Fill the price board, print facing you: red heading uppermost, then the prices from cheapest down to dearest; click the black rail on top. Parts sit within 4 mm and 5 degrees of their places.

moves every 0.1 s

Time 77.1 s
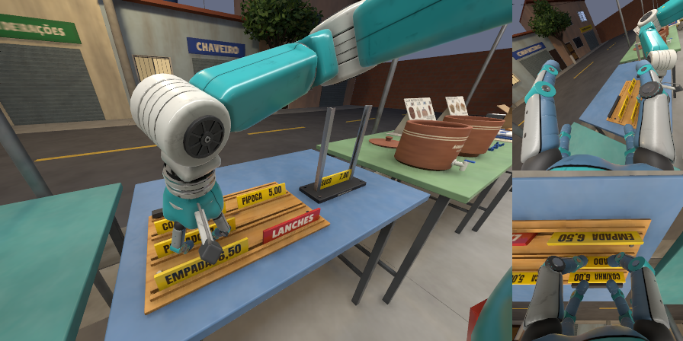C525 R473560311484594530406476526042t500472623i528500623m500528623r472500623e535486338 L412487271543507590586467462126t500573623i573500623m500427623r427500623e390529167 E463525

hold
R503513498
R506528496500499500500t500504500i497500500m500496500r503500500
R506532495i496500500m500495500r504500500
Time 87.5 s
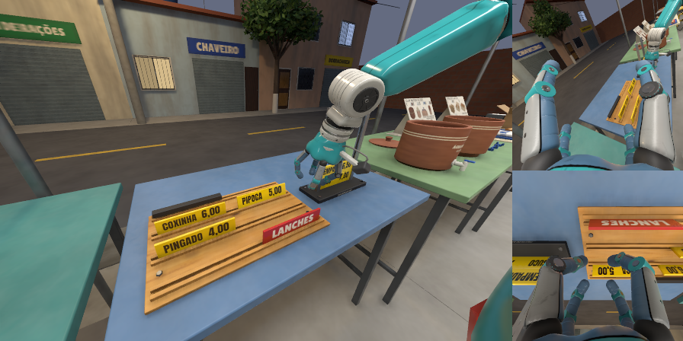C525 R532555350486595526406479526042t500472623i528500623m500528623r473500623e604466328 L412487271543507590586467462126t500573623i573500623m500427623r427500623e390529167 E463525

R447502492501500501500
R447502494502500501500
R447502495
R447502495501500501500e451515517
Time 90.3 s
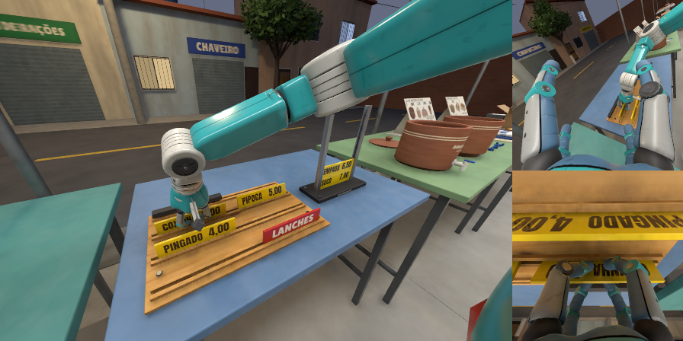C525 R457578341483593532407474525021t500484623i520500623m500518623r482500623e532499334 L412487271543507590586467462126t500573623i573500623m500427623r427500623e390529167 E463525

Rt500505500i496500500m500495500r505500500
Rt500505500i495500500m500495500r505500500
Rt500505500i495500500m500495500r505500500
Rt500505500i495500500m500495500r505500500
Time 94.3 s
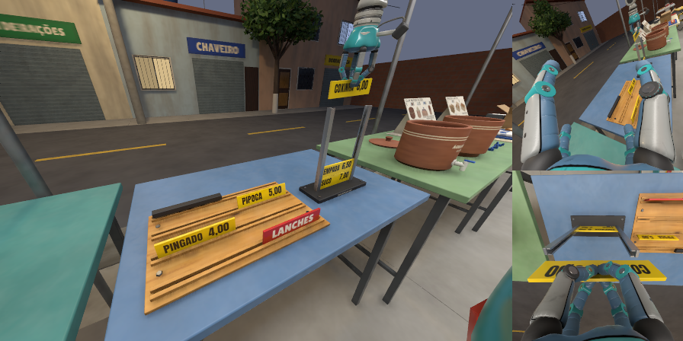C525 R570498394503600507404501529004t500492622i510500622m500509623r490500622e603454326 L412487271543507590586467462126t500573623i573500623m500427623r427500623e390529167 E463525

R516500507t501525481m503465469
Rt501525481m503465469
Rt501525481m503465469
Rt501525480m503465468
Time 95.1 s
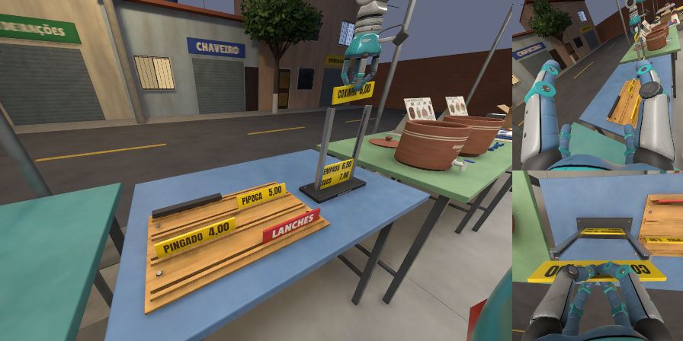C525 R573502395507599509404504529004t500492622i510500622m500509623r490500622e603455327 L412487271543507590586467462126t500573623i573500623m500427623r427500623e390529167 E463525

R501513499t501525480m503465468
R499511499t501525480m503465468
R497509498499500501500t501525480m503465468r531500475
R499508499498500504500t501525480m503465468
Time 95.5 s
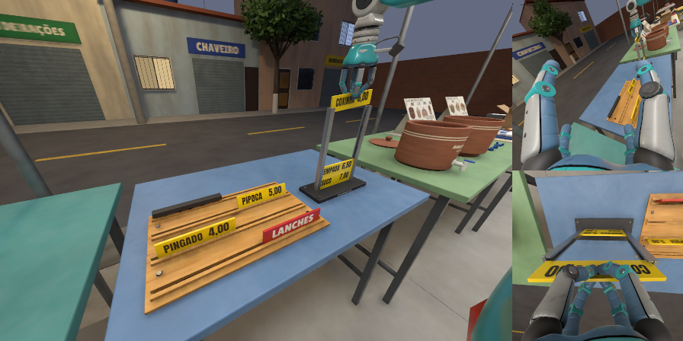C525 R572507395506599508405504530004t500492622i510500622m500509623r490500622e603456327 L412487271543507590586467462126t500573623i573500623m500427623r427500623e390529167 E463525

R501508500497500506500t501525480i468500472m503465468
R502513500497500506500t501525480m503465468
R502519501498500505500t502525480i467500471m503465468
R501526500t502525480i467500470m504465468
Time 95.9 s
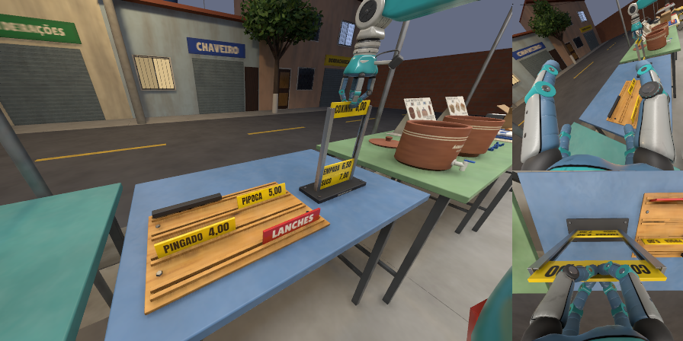C525 R573514395498600504405497530004t500492622i510500622m500509623r490500622e604458327 L412487271543507590586467462126t500573623i573500623m500427623r427500623e390529167 E463525

R501532500t502525480i468500472m504465468e500505501
R501539500t502525480m504465468
R500543500t502525480i467500469m504465468
R501546500t502525480m504465468
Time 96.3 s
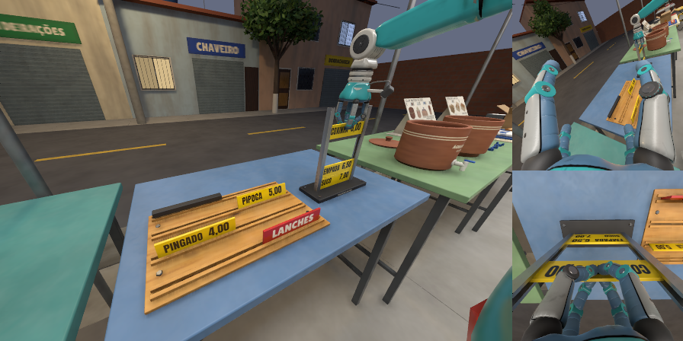C525 R573532395498600504404497529004t500492622i510500622m500509623r490500622e604462328 L412486271543507590586467462126t500573623i573500623m500427623r427500623e390529167 E463525

R501545500t502525480i467500471m504465468r531500476
R501541500t502525480i466500470m504465468
R500537500t502525480i468500472m504465468
R500527500t502525480i467500470m504465468
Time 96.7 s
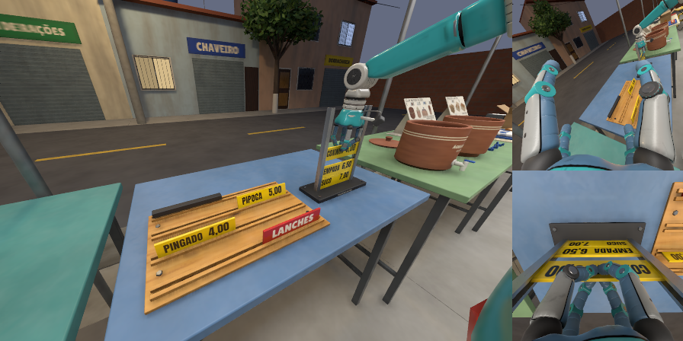C525 R573550395498600504404497529004t500492622i510500622m500509623r490500622e602469331 L412486271543507590586467462126t500573623i573500623m500427623r427500623e390529167 E463525

R500517500t501520486i474500480m502471478r524500483
R500508500t500507496i490500495m502489494r509500496
R500503500t500499500i501500500m500501500r499500500
Rt500498500i502500500m500502500r498500500
Rt500498500i503500500m500503500r497500500
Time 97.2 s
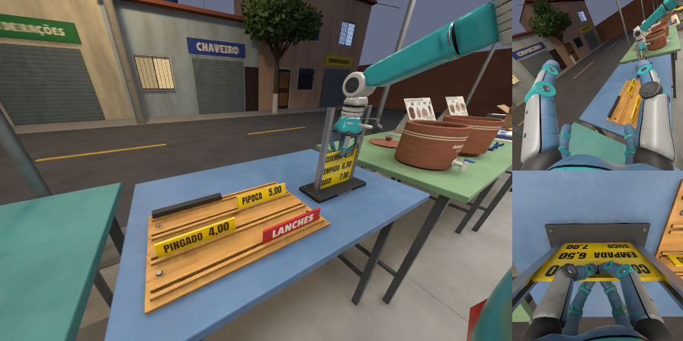C525 R573553395498600504404497529010t500489623i512500623m500512623r488500623e601472331 L412486271543507590586467462126t500573623i573500623m500427623r427500623e390529167 E463525

Rt500497499i504500499m500504499r496500499
Rt500487500i513500500m500513500r487500500
Rt500481500i517500500m500516500r484500501
Rt500486500i512500500m500512500r489500501
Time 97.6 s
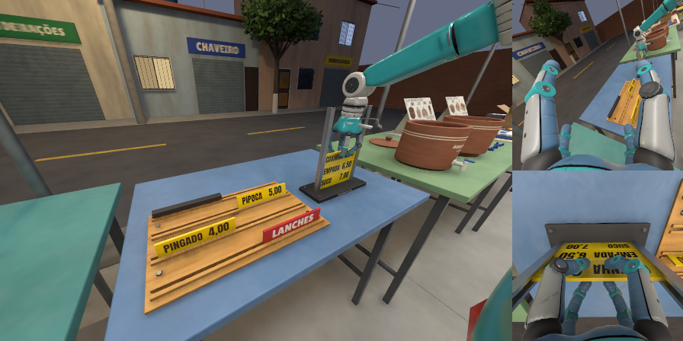C525 R573553395498600504404497529037t500474623i525500623m500524623r475500623e601472331 L412487271543507590586467462126t500573623i573500623m500427623r427500623e390529167 E463525

R500487499t500495500i506500500m500506500
R501469499
R504461489
R509466474501500501500t500501500
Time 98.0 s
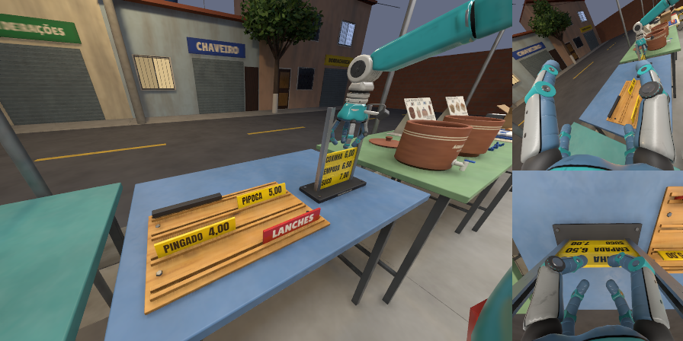C525 R574542392498600504404497529042t500472623i528500623m500527623r473500623e604467329 L412487271543507590586467462126t500573623i573500623m500427623r427500623e390529167 E463525

R513478460502500501500
R514492451502500501500
R502503450503499502500
R486510453505499503500
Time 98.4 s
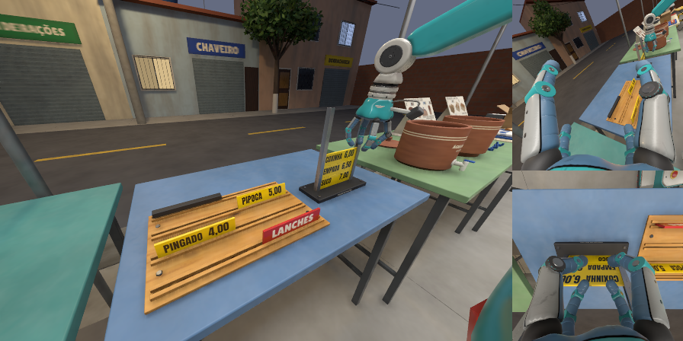C525 R577540373496599510404493529042t500472623i528500623m500527623r473500623e616456315 L412486271543507590586467462126t500573623i573500623m500427623r427500623e390529167 E463525

R470514460506500504500
R460516468506500504500
R455516474506500504500
R454516477506500504500
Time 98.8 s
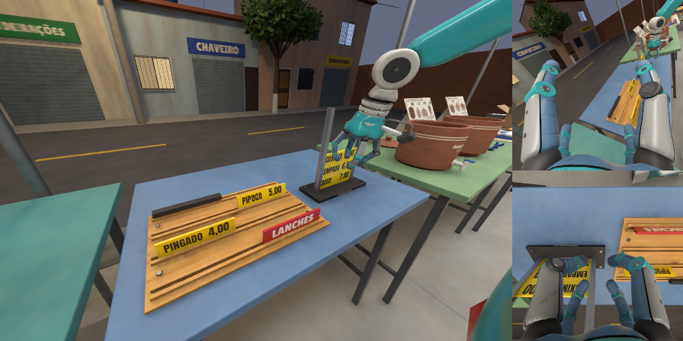C525 R559547359490598519405485528042t500472623i528500623m500527623r473500623e617456314 L412486271543507590586467462126t500573623i573500623m500427623r427500623e390529167 E463525

R452515482506500504500e485517522
R450514488506500504500e478521527
R449513497505500503500
R449512505504501502500
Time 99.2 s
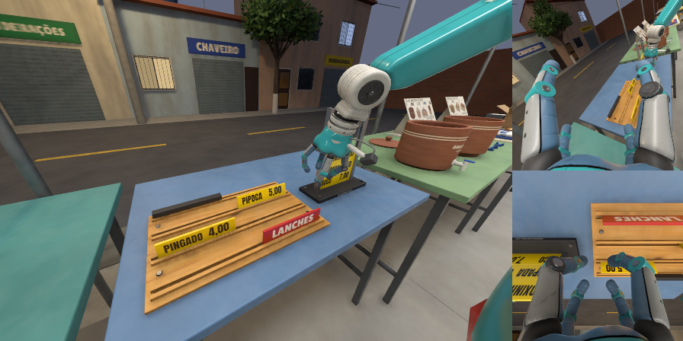C525 R538553356486595526406479526042t500472623i528500623m500527623r473500623e609465325 L412487271543507590586467462126t500573623i573500623m500427623r427500623e390529167 E463525

R449510513
R450508518502500501500
R451508521502500501500
R452508521503500501500
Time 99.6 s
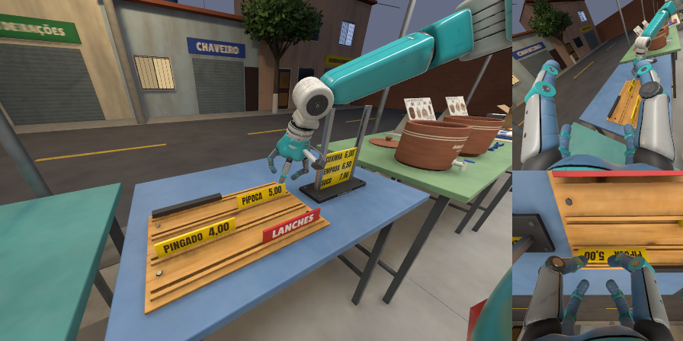C525 R516558364485594529406477526042t500472623i528500623m500527623r473500623e592476336 L412487271543507590586467462126t500573623i573500623m500427623r427500623e390529167 E463525

R458506518e462515514
R468504514502500501500e471510509
R480501509e481506505
R492500503
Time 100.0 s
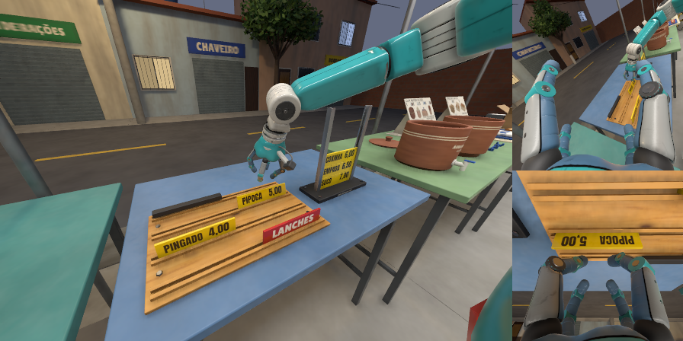C525 R504560369484594531406475525042t500472623i528500623m500527623r473500623e579482340 L412487271543507590586467462126t500573623i573500623m500427623r427500623e390529167 E463525

hold
hold
hold
R501501500
R501515501
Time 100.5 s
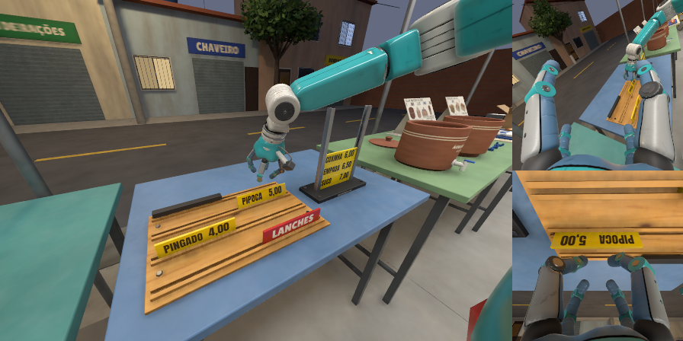C525 R504560369484593532406475525042t500472623i528500623m500527623r473500623e579482340 L412487271543507590586467462126t500573623i573500623m500427623r427500623e390529167 E463525

R501530502500499500500t500504500i497500500m500497500r504500500
R502533501i496500500m500496500r505500500
R502528498t500504500
R504521494t500504500i496500500m500496500r505500500
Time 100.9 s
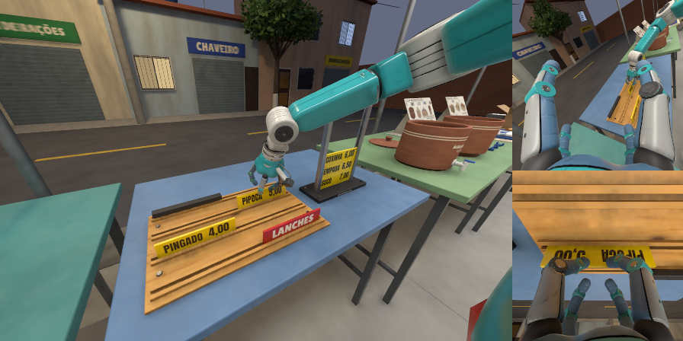C525 R504573370484594531406475524035t500476623i525500623m500524623r477500623e576489340 L412487271543507590586467462126t500573623i573500623m500427623r427500623e390529167 E463525

R505516491t500504500i496500500m500496500r505500500
R504509493t500504500i496500500m500496500r505500500
Rt500504500i496500500m500496500r499500500
Rt500504500i496500500m500496500
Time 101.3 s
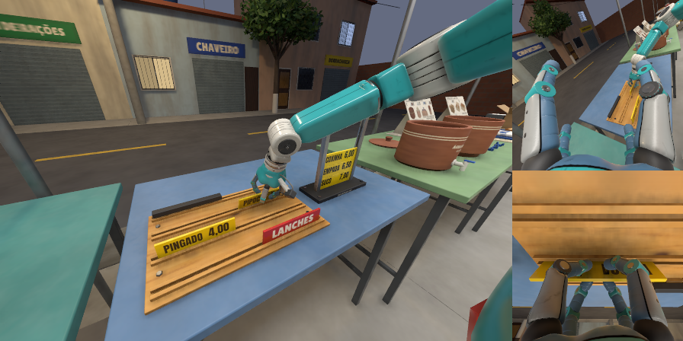C525 R506578367483594531406475524025t500481623i520500623m500520623r481500623e577492339 L412487271543507590586467462126t500573623i573500623m500427623r427500623e390529167 E463525

Rt500504500i496500500m500496500
Rt500504500i496500500m500496500
Rt500504500i496500500m500496500
Rt500504500i496500500m500496500
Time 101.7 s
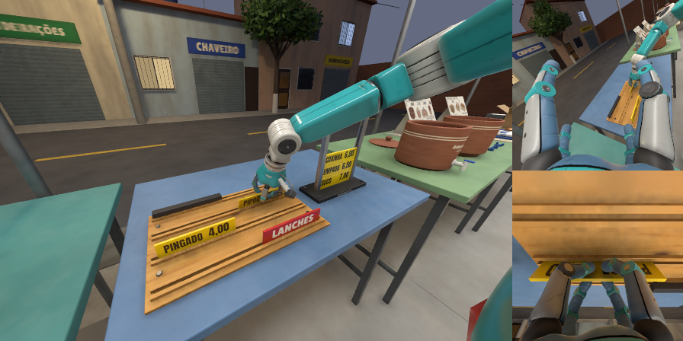C525 R506578367483594531406475524016t500486623i516500623m500516623r478500623e577492339 L412487271543507590586467462126t500573623i573500623m500427623r427500623e390529167 E463525

Rt500504500i496500500m500496500
Rt500504500i495500500m500495500
Rt500499500i495500500m500499500
Rt500499500i495500500
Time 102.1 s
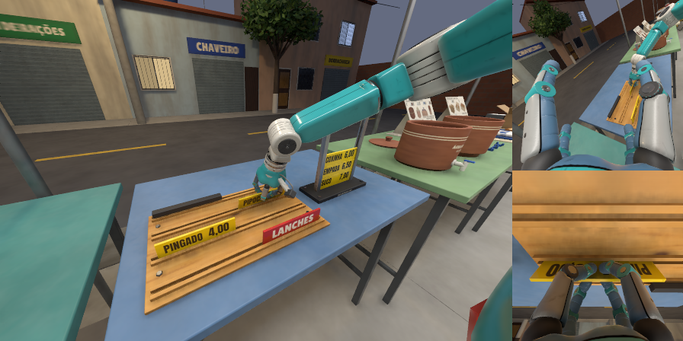C525 R506578367483594531406475524011t500489624i512500623m500513624r478500623e577492339 L412487271543507590586467462126t500573623i573500623m500427623r427500623e390529167 E463525

Rt500502499i499500499m500497498r502500499
R501496500t500513494i485500491m500482491r516500493
R501481499t500521487i472500479m500470479r529500483
R501464498t500525481i466500470m500464469r533500476
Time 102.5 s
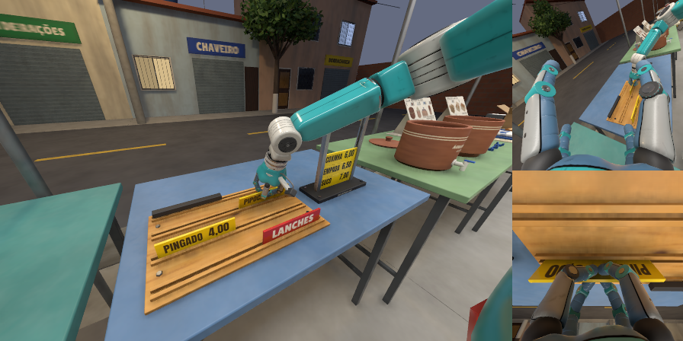C525 R506575367483594531406475524005t500492622i509500622m500511623r487500619e578490339 L412487271543507590586467462126t500573623i573500623m500427623r427500623e390529167 E463525

R501454498t500523482r526500481e509471502
R502450498
R503448498
R504446498
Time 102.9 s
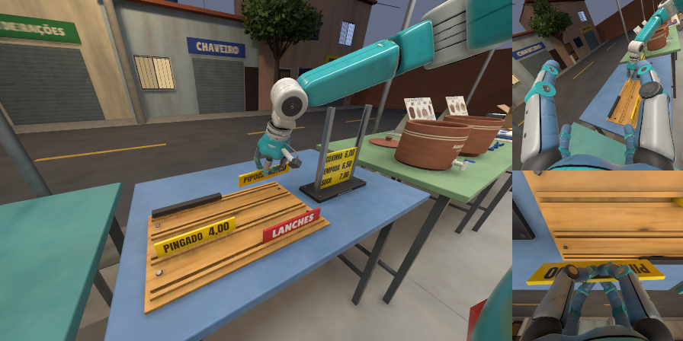C525 R507554367483593532406475524004t500493621i508500622m500511622r488500619e582478340 L412486271543507590586467462126t500573623i573500623m500427623r427500623e390529167 E463525

R505445498499500500500
R505444498
R505445499
R505445499
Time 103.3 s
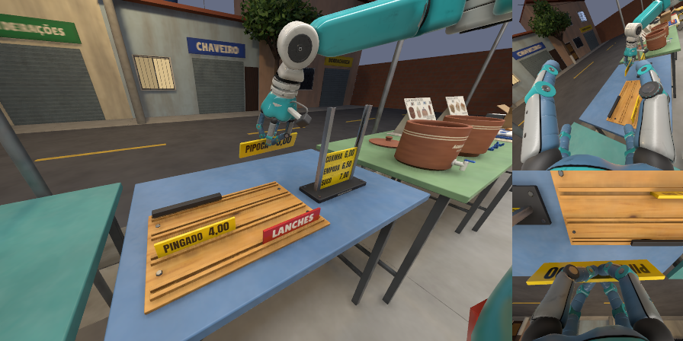C525 R508531366483594531406475525004t500493622i508500622m500511622r488500619e588467337 L412486271543507590586467462126t500573623i573500623m500427623r427500623e390529167 E463525

R507445499e508476493
R509446500e509477492
R515448504m501466470r525501482e512479490
R523452508499501499500t501522483i468501470m502465470r525501482
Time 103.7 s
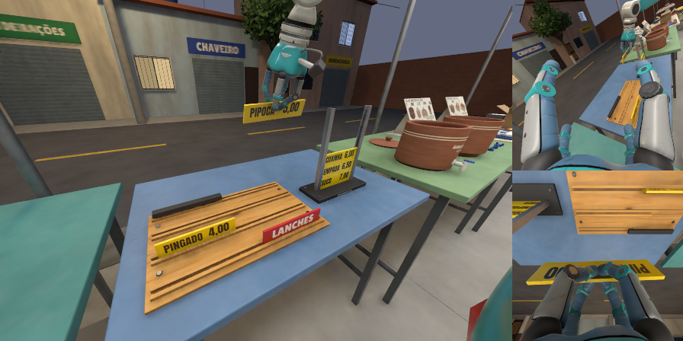C525 R513509367483594531406475525004t500493622i508500622m500511622r488500619e592457334 L412487271543507590586467462126t500573623i573500623m500427623r427500623e390529167 E463525

R533460513497501497500t501522483m502465470r525501482
R540470517495500495500t501522483i468501471m502465470r525501482
R545481520494500494500t501522483i468501471m502465470r525501482
R547490522494501494500t501522483i468501471m502465470r525501482
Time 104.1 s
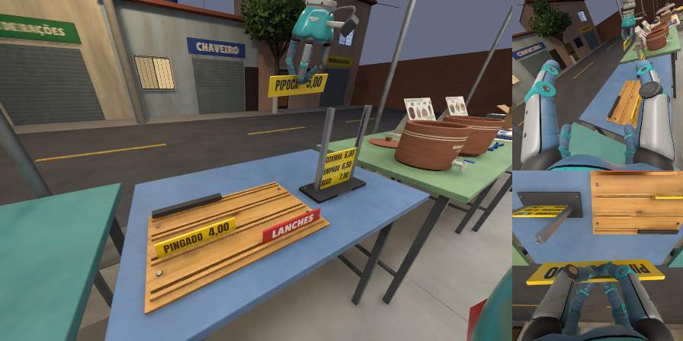C525 R529496374490596525405483527004t500493622i508500622m500511622r488500619e599453329 L412487271543507590586467462126t500573623i573500623m500427623r427500623e390529167 E463525

R548497523494501494500t501522483i468501470m502465469r525501482
R549501523495501494500t501522483i468501470m502465469r525501482
R549503523495500494500t501522483i468501471m502465469r525501482
R549503524495500494500t501522483i468501471m503465469r525501482
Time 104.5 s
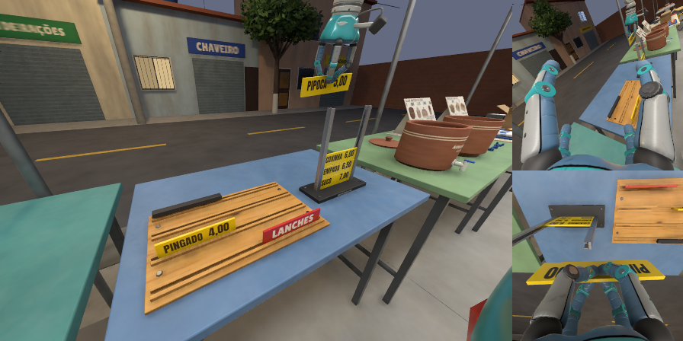C525 R550496384498599517404493528004t500493622i508500622m500511622r488500619e603454326 L412487271543507590586467462126t500573623i573500623m500427623r427500623e390529167 E463525

R548503523495501494500t501522483i468501471m503465469r525501482
R546502522496501494500t501522483i468501470m503465469r525501482
R538501518497500495500t501522483i467501470m503465469r525501482
R528501513498500497500t501522483i467501470m503465469r525501482e497499502
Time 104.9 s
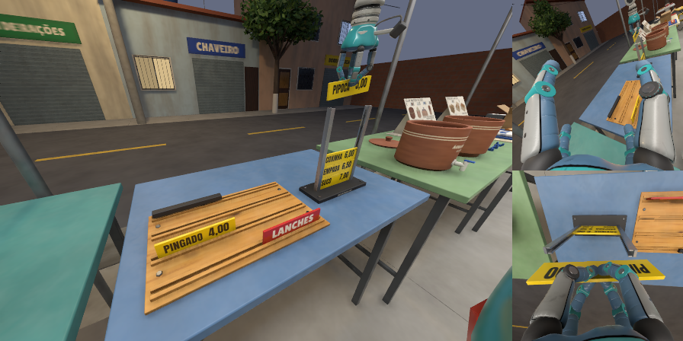C525 R569498393506599510404503529004t500493622i508500622m500511622r488500619e603455326 L412487271543507590586467462126t500573623i573500623m500427623r427500623e390529167 E463525

R515500507t501522483i467501470m503465469r525501482
R505498502500500499500t501522483i467501470m503465468r524501482
Rt501522483i467501470m503465468r524502482
Rt501522484i468501471m503465469r524502483
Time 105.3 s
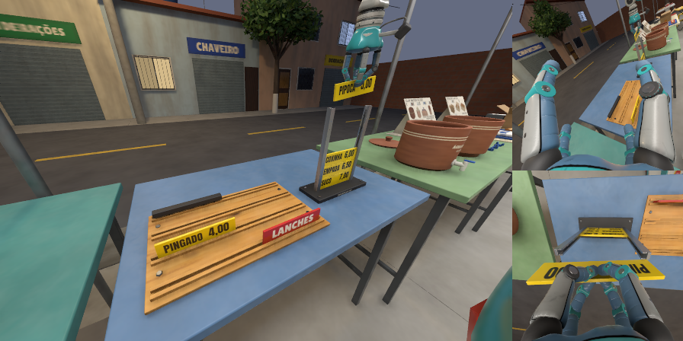C525 R573498395508599509404505529004t500493622i508500622m500511622r488500619e603454327 L412487271543507590586467462126t500573623i573500623m500427623r427500623e390529167 E463525

R500500499t501522484i468501471m503465469r524502483
R500506499499501502500t501522483i467501470m503465468r524502482
R501513499497502503500t501522484i467501470m503465469r524502483
R501515499498501502500t501522483i467501470m503465468r524502483
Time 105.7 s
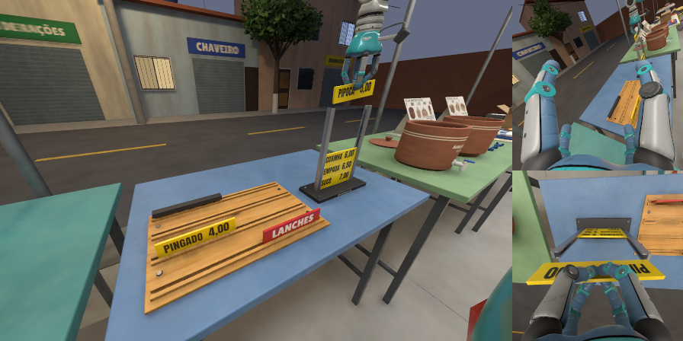C525 R573501395506600507405503530004t500493622i508500622m500511622r488500619e603455327 L412487271543507590586467462126t500573623i573500623m500427623r427500623e390529167 E463525

R500514499t502521483i468502470m503465468r524502483
R499511498500500501500t502521483i468502470m504465468r524502483
R498509497499500502500t502521484i468502471m504465468r524502483
R500508499498500504500t502521484i468502470m504465468r524502483
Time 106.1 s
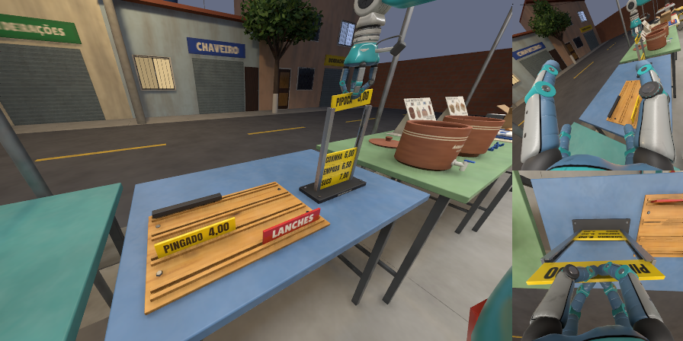C525 R572507394504600506405502530004t500493621i508500622m500511622r488500619e603457327 L412487271543507590586467462126t500573623i573500623m500427623r427500623e390529167 E463525

R501508500497500506500t502521484i468502472m504465468r524502483
R501513501497500506500t502521484i468502472m504465468r524502483
R502519501498500504500t502521484i468502472m504465468r523502483
R501526500499500502500t502521485i468502472m504465468r523502484
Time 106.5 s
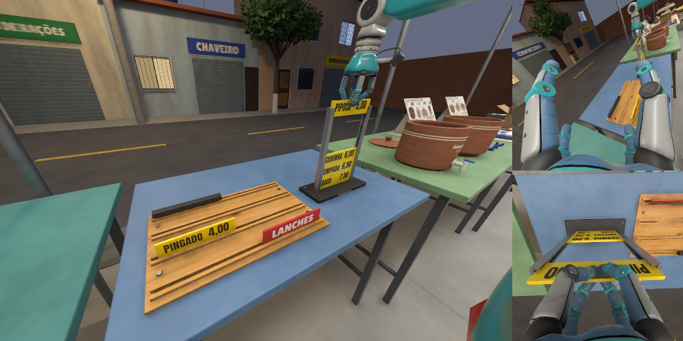C525 R573513395496600502405496531004t500493621i508500622m500511622r488500619e604459327 L412487271543507590586467462126t500573623i573500623m500427623r427500623e390529167 E463525

R501531500t502521485i468502471m504465468r523502484
R501537500t502521485i468502471m504465468r523502484
R501541500t502521484i468502471m504465468r523502484
R500540499t502521484i468502471m504465467r523502484
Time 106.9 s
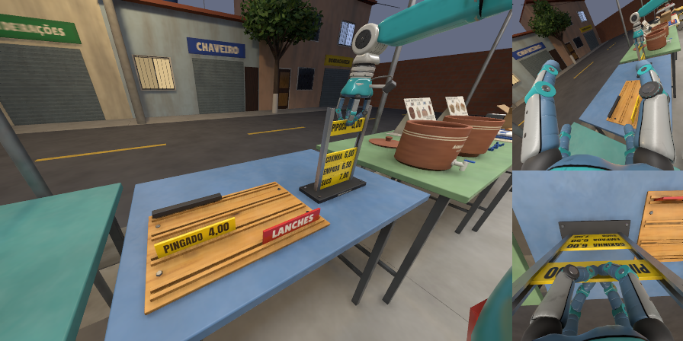C525 R573529395496600501405496531004t500493622i508500622m500511622r488500619e604464328 L412487271543507590586467462126t500573623i573500623m500427623r427500623e390529167 E463525

R501535499t502521484i468502471m504465467r523502484
R501526499t502521484i468502471m504465467r523502484e497507503
R501517500t501516489i474502480m504471477r518502489
R500507500t500506497i490501495m502489494r506501497
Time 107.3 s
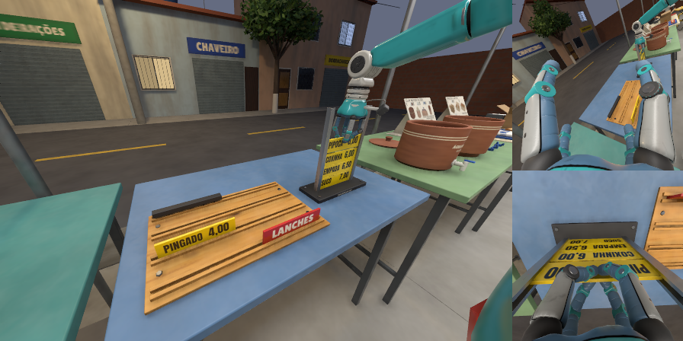C525 R573542395496600501405496531004t500493622i508500622m500511622r488500619e603467330 L412487271543507590586467462126t500573623i573500623m500427623r427500623e390529167 E463525

R500502499t500499500i501500500m500501500r499500500
R500500499t500498500i502500500m500502500r498500500
Rt500497500i503500500m500503500r497500500
Rt500496499i504500499m500504499r496500500
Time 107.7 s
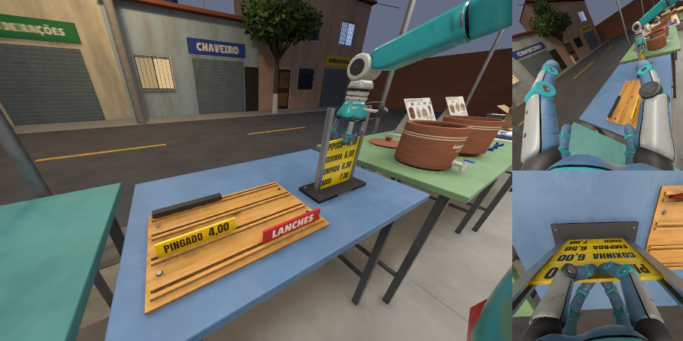C525 R573542395496600502405495531010t500490622i511500622m500514623r485500620e602468330 L412487271543507590586467462126t500573623i573500623m500427623r427500623e390529167 E463525

Rt500484500i516500500m500513500r484500502
Rt500483501i518500500m500516500r482500503
Rt500488501i513500501m500511501r487500503
R501489500i506500501r496500502
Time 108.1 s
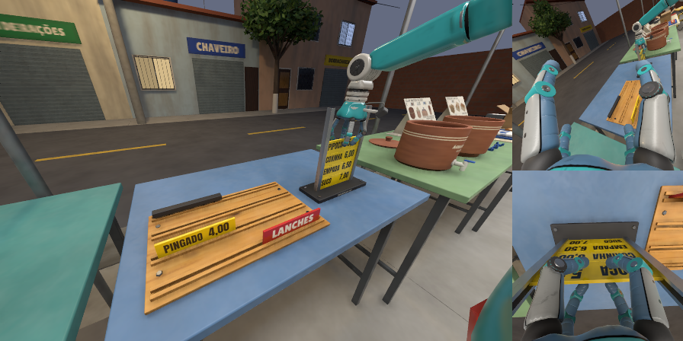C525 R573543395496600501405496531040t500473623i526500622m500527623r470500622e602468330 L412487271543507590586467462126t500573623i573500623m500427623r427500623e390529167 E463525

R501471499m500501500r502500500
R503461491r504500500
R508464477502499500500
R512476464503499500500
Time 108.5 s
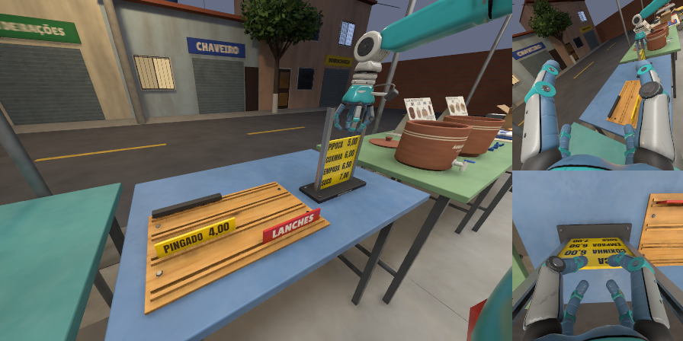C525 R575530390496600503405495530042t500472623i528500623m500528623r472500623e608461325 L412487271543507590586467462126t500573623i573500623m500427623r427500623e390529167 E463525

R514490454503499500500
R506501451504500500500
R490508453506500502500
R474511459506499503500
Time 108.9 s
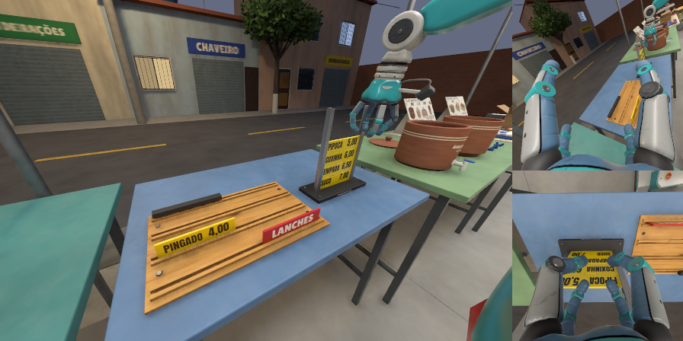C525 R576529371495599510405492529042t500472623i528500623m500528623r472500623e619452310 L412487271543507590586467462126t500573623i573500623m500427623r427500623e390529167 E463525

R463513467506500503500
R457514473506500504500
R455515475506500504500
R454514476506500504500
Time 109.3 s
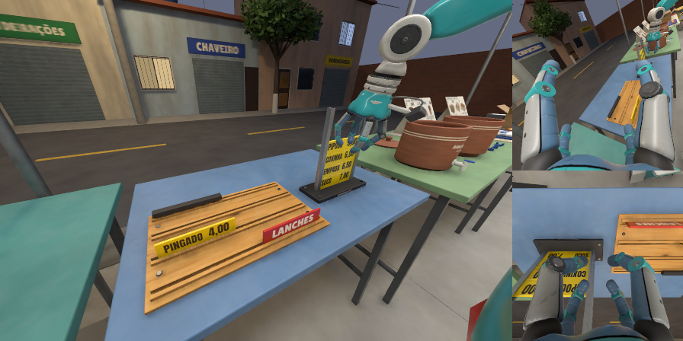C525 R559535359490598519405485528042t500472623i528500623m500528623r473500623e618452311 L412487271543507590586467462126t500573623i573500623m500427623r427500623e390529167 E463525

R454513477506500504500
R453513479505500503500
R453513480503500502500e475522531
R452512482
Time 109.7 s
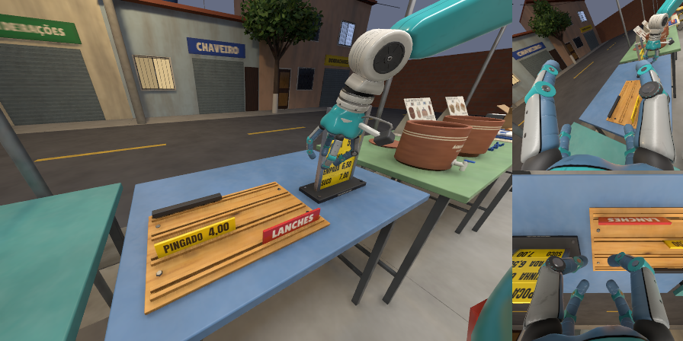C525 R538542349486596526406479526042t500472623i528500623m500528623r473500623e611461322 L412487271543507590586467462126t500573623i573500623m500427623r427500623e390529167 E463525

R451511484501500500500
R451512484501500500500
R451511485501500501500
R450510485501501501500
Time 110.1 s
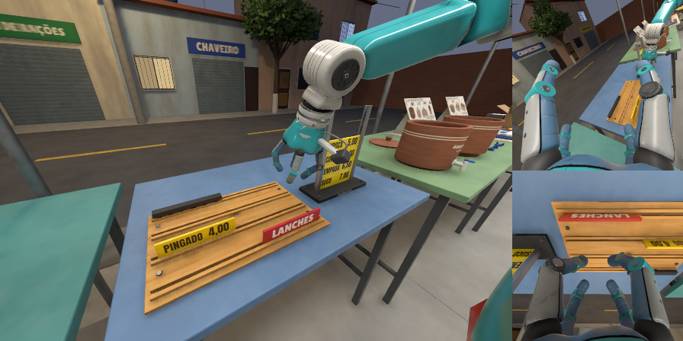C525 R517547343485595527406478526042t500472623i528500623m500528623r473500623e594473335 L412487271543507590586467462126t500573623i573500623m500427623r427500623e390529167 E463525

R450510484501500501500
R450511484502500501500e448523515
R451511485
R451511485
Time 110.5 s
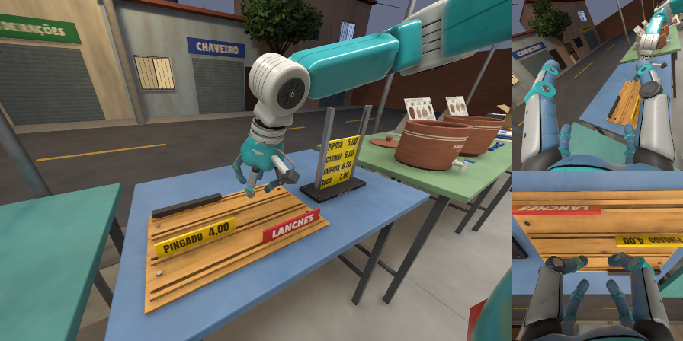C525 R496552336485594529406477526042t500472623i528500623m500528623r473500623e571483342 L412487271543507590586467462126t500573623i573500623m500427623r427500623e390529167 E463525

R451511484501500501500
R451511484
R451510485501500501500
R457509486
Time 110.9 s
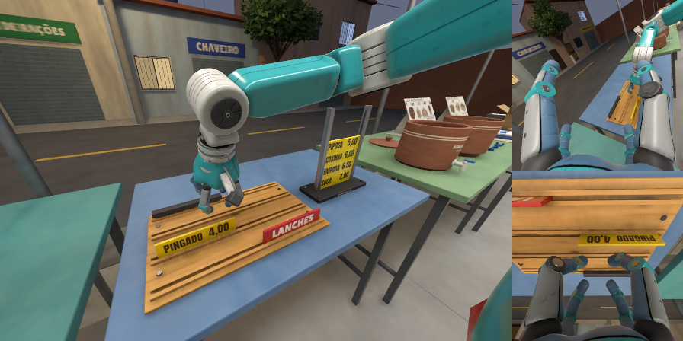C525 R474557330484594530406476526042t500472623i528500623m500528623r473500623e549492341 L412487271543507590586467462126t500573623i573500623m500427623r427500623e390529167 E463525

R467507489e465508491
R480504493501500501500e478503494
R491500496
hold
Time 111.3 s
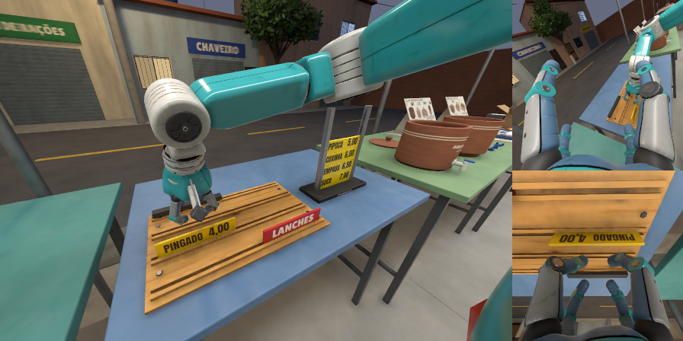C525 R464560327484594531407475526042t500472623i528500623m500528623r473500623e538494338 L412487271543507590586467462126t500573623i573500623m500427623r427500623e390529167 E463525

hold
R501499500
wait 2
R501499500
hold
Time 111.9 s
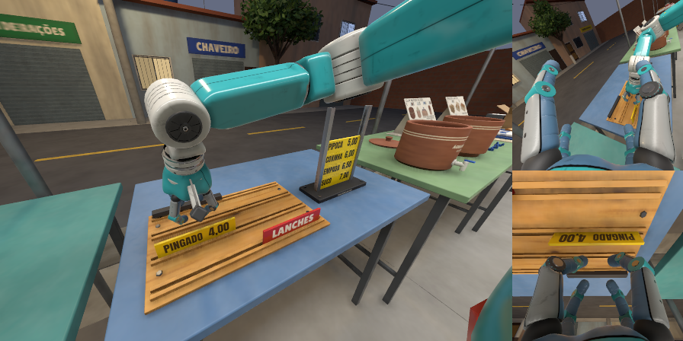C525 R464560327483594531407475525042t500472623i528500623m500528623r473500623e539494338 L412487271543507590586467462126t500573623i573500623m500427623r427500623e390529167 E463525

hold
hold
R503513498
R504528496t500504500i496500500m500496500r504500500
R504533495i495500500
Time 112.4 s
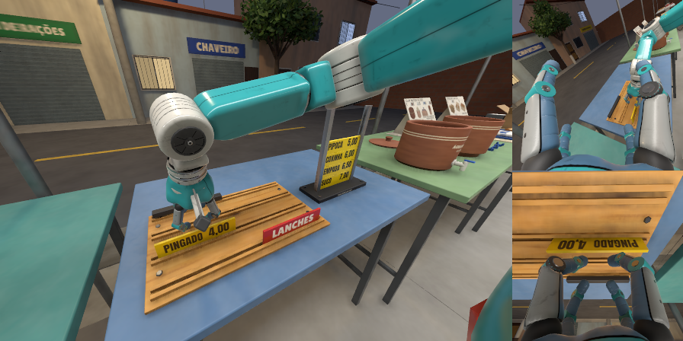C525 R465566326483594531407475525040t500473623i527500623m500527623r473500623e539498337 L412487271543507590586467462126t500573623i573500623m500427623r427500623e390529167 E463525

R503529496t500504500i495500500m500496500r505500500
R502524497500499500500t500504500i495500500m500496500r505500500
R502518498t500504500i495500500m500496500r505500500
R502510498t500504500i495500500m500496500r505500500
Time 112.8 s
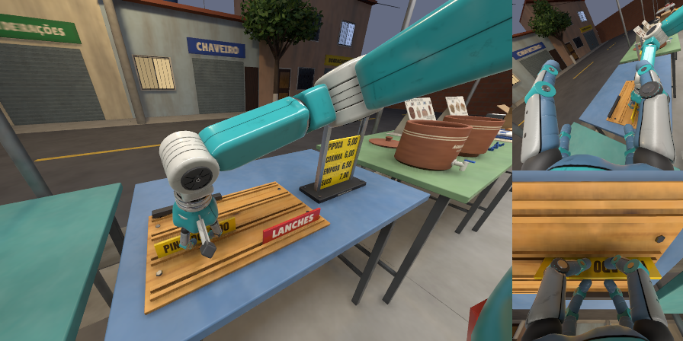C525 R466577325483594531406475525030t500479623i521500623m500522623r479500623e539504335 L412487271543507590586467462126t500573623i573500623m500427623r427500623e390529167 E463525

Rt500504500i495500500m500496500r505500500
Rt500504500i495500500m500495500r505500500
R500498500t500504500i494500500m500495500r505500500
Rt500504500i494500500m500495500r505500500
